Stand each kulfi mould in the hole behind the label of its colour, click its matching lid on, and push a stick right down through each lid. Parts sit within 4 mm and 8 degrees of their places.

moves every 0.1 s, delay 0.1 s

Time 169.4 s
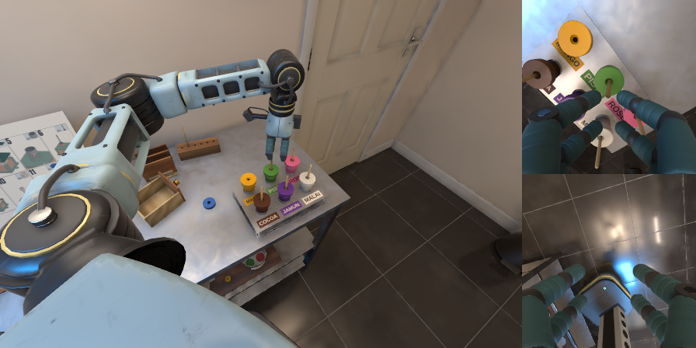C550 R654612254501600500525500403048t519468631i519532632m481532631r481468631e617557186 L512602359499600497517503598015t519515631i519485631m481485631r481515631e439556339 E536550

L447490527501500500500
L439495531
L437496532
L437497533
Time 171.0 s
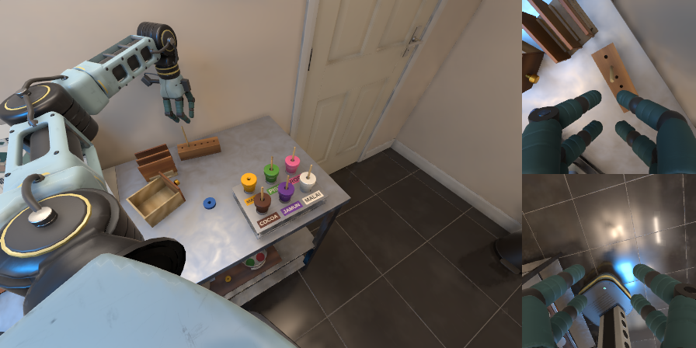C550 R654612254501600500525499403048t519468631i519532632m481532631r481468631e618557186 L438602399501600499517501598015t519515631i519485631m481485631r481515631e414553326 E536550

hold
L500501499
hold
hold
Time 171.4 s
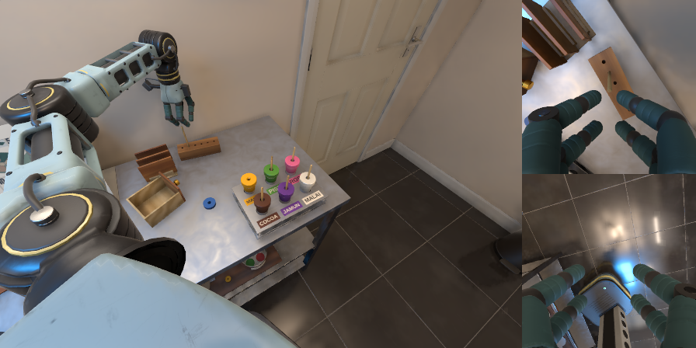C550 R654612254501600500525499403048t519468631i519532632m481532631r481468631e618557186 L437605400500600500517500598015t519515631i519485631m481485631r481515631e414554327 E536550

hold
hold
L501499499
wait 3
L501511499
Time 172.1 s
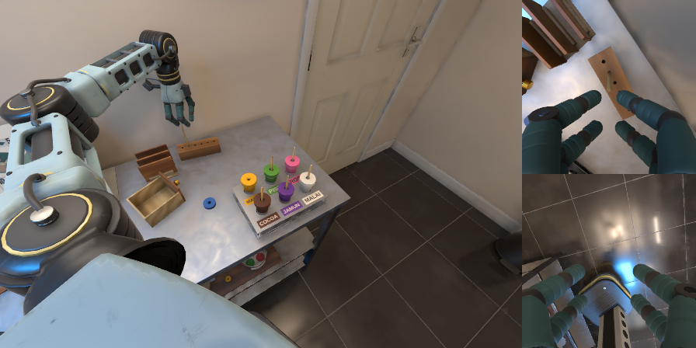C550 R654612254501600500525499403048t519468631i519532632m481532631r481468631e618557186 L437605400500600500517500598015t519515631i519485631m481485631r481515631e414554327 E536550

L501522499501499501500
L500530499
L500529499
L500521499
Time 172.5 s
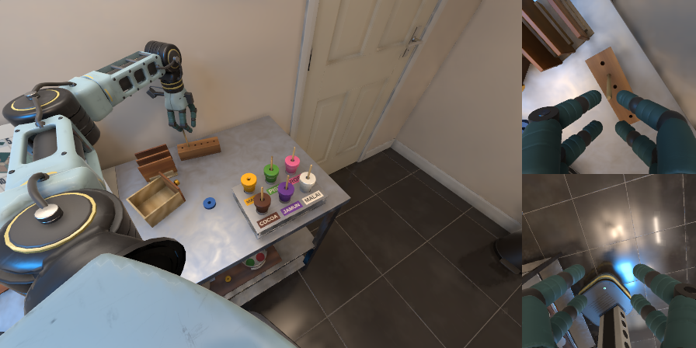C550 R654612254501600500525499403048t519468631i519532632m481532631r481468631e618557186 L437612400499600500517500599015t519515631i519485631m481485631r481515631e414555327 E536550

L500513498t500495500i500505500m500504501r500496501
hold
L499503498t500494500i500505500m500504500r500496500
Lt500494500i500505500m500506500r500494500
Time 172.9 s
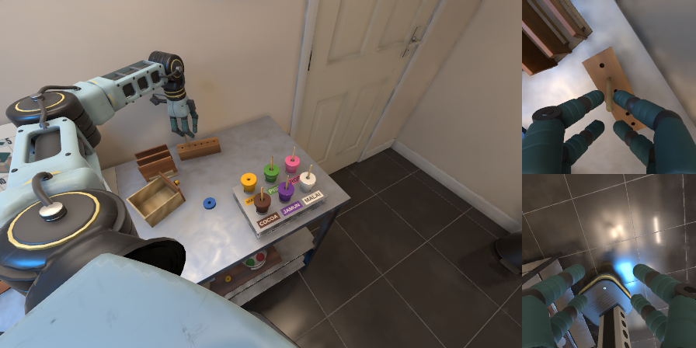C550 R654612254501600500525499403048t519468631i519532632m481532631r481468631e618557186 L437617400499600500517500599007t519511631i519488631m481488631r481512631e414556327 E536550

Lt500494500i500505500m500506500r500494500
Lt500500499i500501500
Lt500497498i500504498m500502499r500498499
Li500506497m500502498r500498498
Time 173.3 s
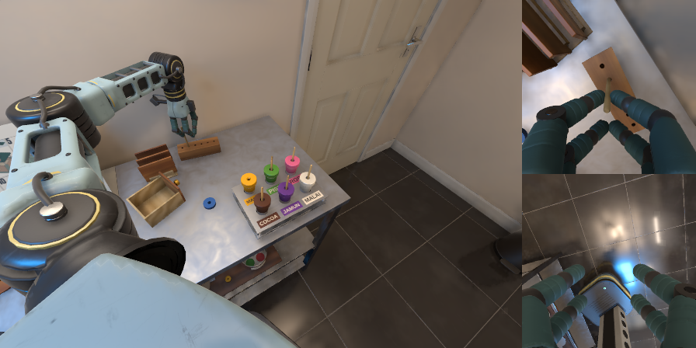C550 R654612254501600500525499403048t519468631i519532632m481532631r481468631e618557186 L437618400499600500517500599004t519509632i519489632m481493632r481507632e414556327 E536550

L500499499t500495499
L500491499t500494498i500508497m500505497r500495497
L500476499
L502463497i500509497m500505498r500495498
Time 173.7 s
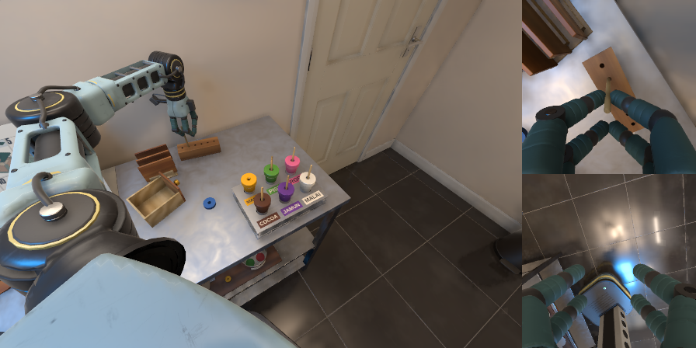C550 R654612254501600500525499403048t519468631i519532632m481532631r481468631e618557186 L437616400499600501517500599002t519508631i519490631m481494630r481507630e414556326 E536550

L506456493
L515457485
L527463475
L538471466499500499500
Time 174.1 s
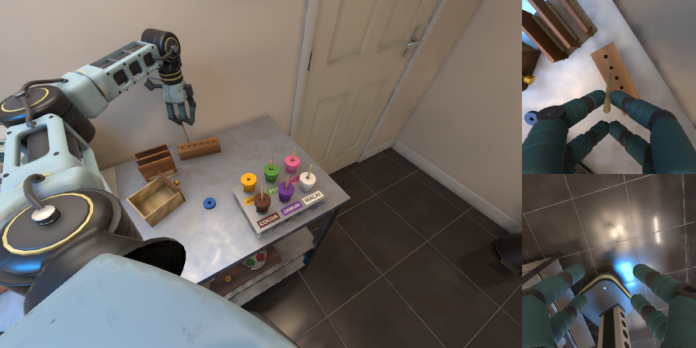C550 R654612254501600500525499403048t519468631i519532632m481532631r481468631e618557186 L440602397499600501516499599002t519508631i519490632m481494630r481506630e413554326 E536550

L545479460
L547484457
L548487457
L548487457
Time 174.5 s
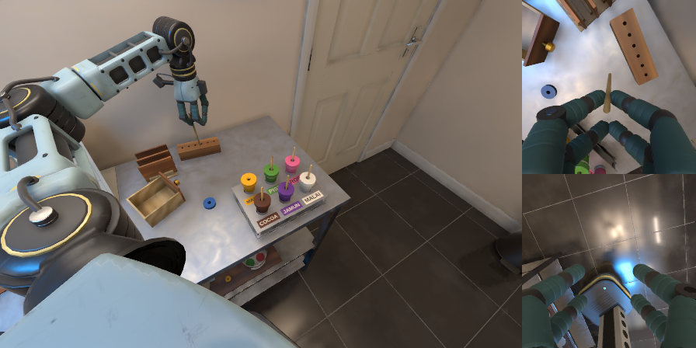C550 R654612254501600500525499403048t519468631i519532632m481532631r481468631e618557186 L455595384500600501517499599002t519508631i519490632m481494630r481506630e410552323 E536550

L548488457
L549488456
Re501500501 L549488456e512496510
L549488456
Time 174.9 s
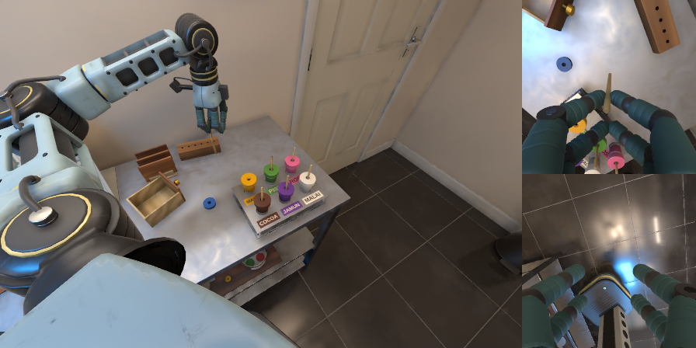C550 R654612254501600500525499403048t519468631i519532632m481532631r481468631e618557186 L472591370500600501517499599002t519508631i519490632m481494630r481506630e411552324 E536550

L548488457
L547489458
L545491460499500498500
L537498466
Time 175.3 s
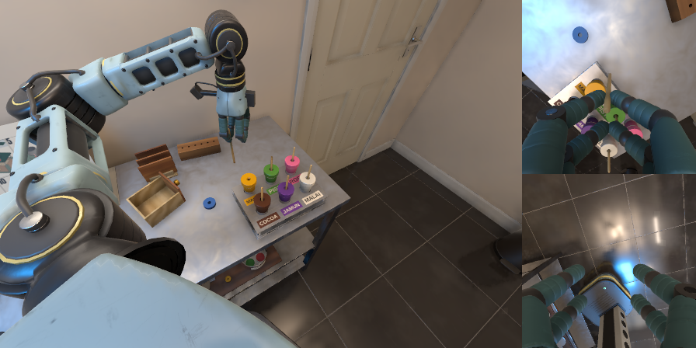C550 R654612254501600500525499403048t519468631i519532632m481532631r481468631e618557186 L488587356500600501516499599002t519508631i519490632m481494630r481506630e417551329 E536550

L526508475
L514512485
L506510493
hold
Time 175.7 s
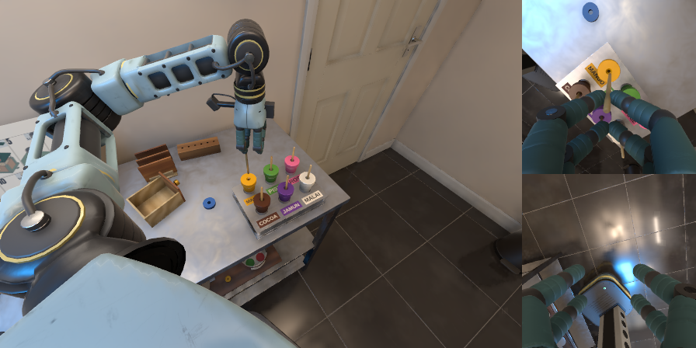C550 R654613254501600500525500403048t519468631i519532632m481532631r481468631e617557186 L496589348501600500516499599002t519508631i519490632m481494630r481506630e422551333 E536550

hold
hold
hold
L499509501498500502500
L499519503497500503500
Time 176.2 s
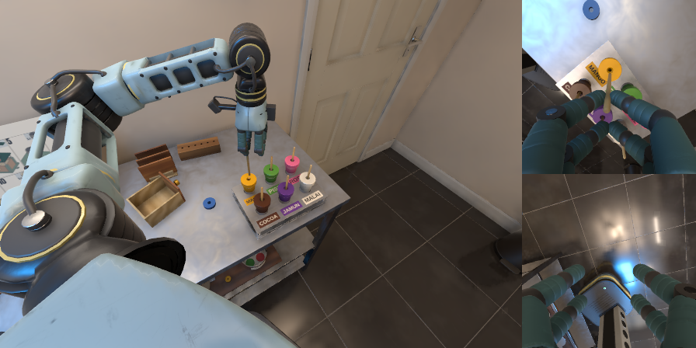C550 R654612254501600500525500403048t519468631i519532632m481532631r481468631e618557186 L497590348501600500516500599002t519508631i519490632m481494630r481506630e423552333 E536550

L499529503497501503500
L499533502
L499536500
L499536499
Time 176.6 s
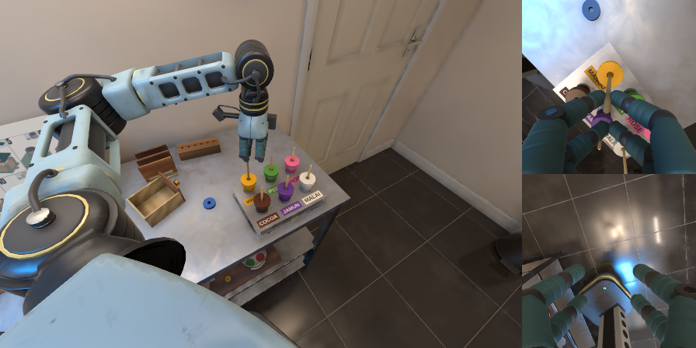C550 R654612254501600500525499403048t519468631i519532632m481532631r481468631e618557186 L497598349498600497517503598002t519508631i519490632m481494630r481506630e424554333 E536550

L499535499
L499531499t500496499i500507497m500504499r500496499
L499522499t500499500i500502499m500501500r500499500
Lt500501500i500499500m500499500r500501500
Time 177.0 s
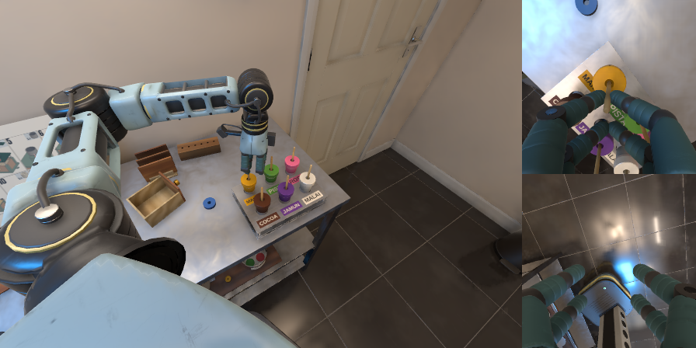C550 R654612254501600500525500403048t519468631i519532632m481532631r481468631e618557186 L497610349498600497517504598002t519508631i519490632m481494630r481506630e423557333 E536550

L499503499t500503500i500497500m500497500r500503500
Lt500505500i500495500m500495500r500505500
Lt500507499i500494499m500494500r500506500
Lt500505499i500497499m500494500r500505500
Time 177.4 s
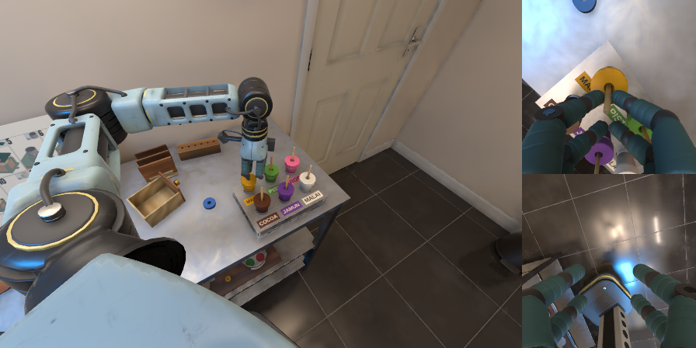C550 R654612254501600500525500403048t519468631i519532632m481532631r481468631e618557186 L497613349498600497517503598008t519511632i519487632m481491631r481509631e423558333 E536550

Lr500504500
Li500501500
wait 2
L498500500
hold
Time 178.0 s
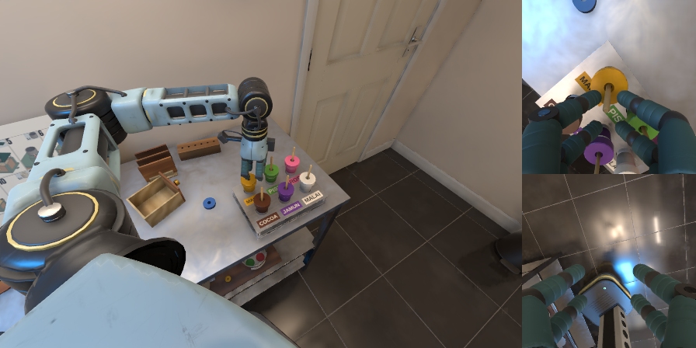C550 R654612254501600500525500403048t519468631i519532632m481532631r481468631e618557186 L497613349498600497517503598015t519516631i519485631m481485631r481515631e423558333 E536550

hold
hold
L499499499
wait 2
L499486499
L499473500e502490502
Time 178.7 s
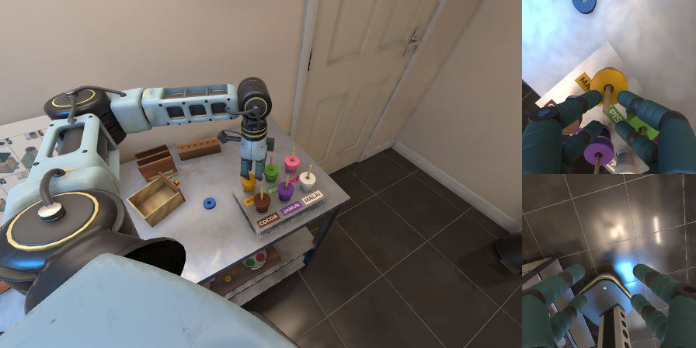C550 R654612254501600500525500403048t519468631i519532632m481532631r481468631e618557186 L497613349498600497517503598015t519516631i519485631m481485631r481515631e423558332 E536550

L496464501
L490464503t500506500i500493499m500493500r500507500
L476470509501500499500t500517500i500483499m500483500r500517500
L463476516i500484500
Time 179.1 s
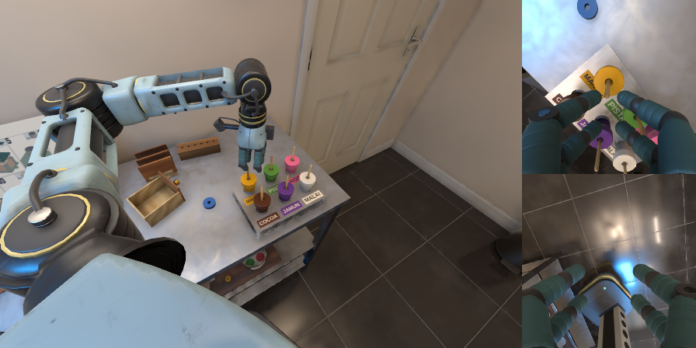C550 R654612254501600500525499403048t519468631i519532632m481532631r481468631e618557186 L495602349498600497517503598017t519517631i519484631m481484631r481516631e422554332 E536550

L452481522m500488500r500512500
L449484523501500499500
L453487521t500501500
L461490517502500500500
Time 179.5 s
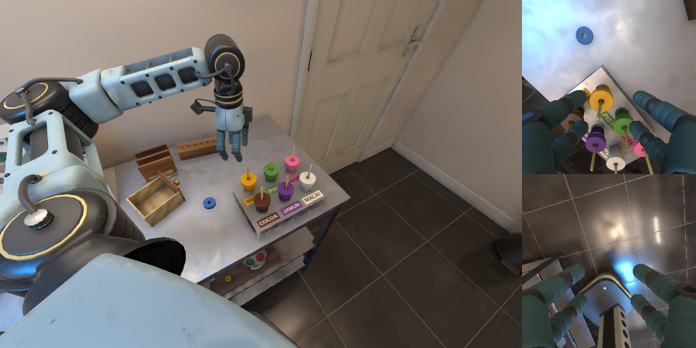C550 R654612254501600500525500403048t519468631i519532632m481532631r481468631e618557186 L482595356500600498517502598047t519532631i519469631m481469631r481531631e413552326 E536550

L476493511
L488496505
hold
hold
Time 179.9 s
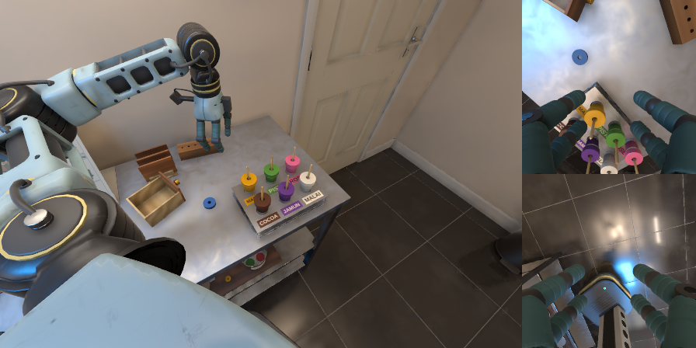C550 R654612254501600500525499403048t519468631i519532632m481532631r481468631e618557187 L472592361500600500517500599048t519532631i519468631m481468631r481532631e408552321 E536550

hold
hold
hold
hold
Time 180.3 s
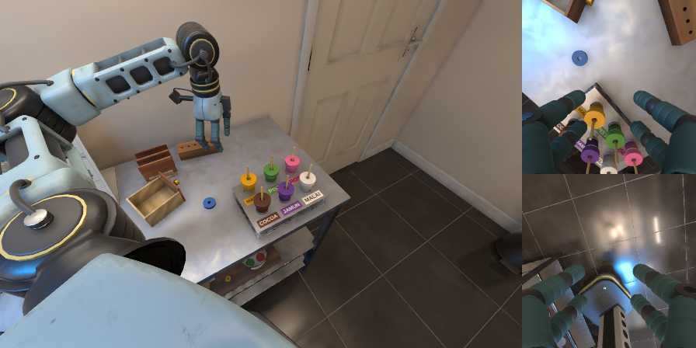C550 R654612254501600500525499403048t519468631i519532632m481532631r481468631e618557186 L472592361500600500517500599048t519532631i519468631m481468631r481532631e408552321 E536550

hold
hold
hold
hold
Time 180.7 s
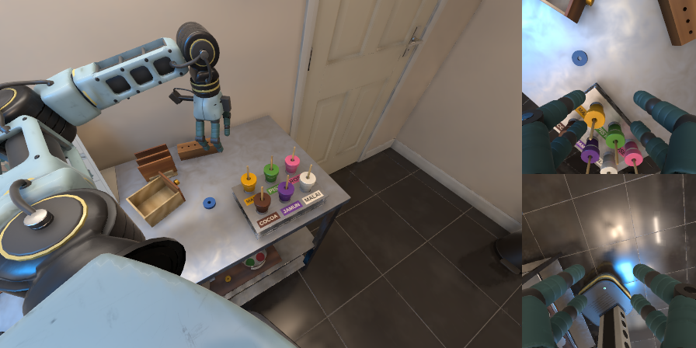C550 R654612254501600500525499403048t519468631i519532632m481532631r481468631e618557186 L472592361500600500517500599048t519532631i519468631m481468631r481532631e408552321 E536550

done
